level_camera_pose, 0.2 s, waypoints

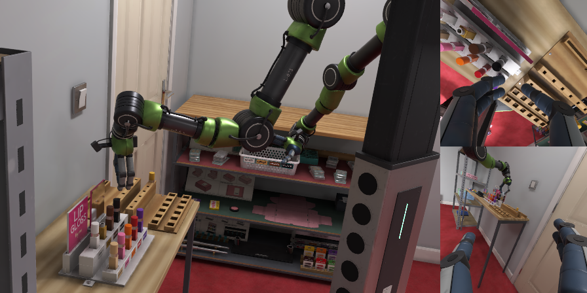R 270 591 1849, -77 -1 -63, -57 -43 70, 126, tips 0 -75 146, 12 74 147, -12 74 147. L -223 547 1279, 5 100 -3, -43 5 90, 26, tips 0 21 145, 12 -22 146, -12 -21 146. Base. Camera 705, 3 31 95, 100 -10 0
R567648712423499437443457570126t500500500i500500500m500500500 L444637570505600497457505590026t500500500i500500500m500500500 B500500500

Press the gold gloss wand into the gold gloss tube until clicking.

R567648712423498437443457570126 L447638586504600498452504588027t500502500i500501500m500499500
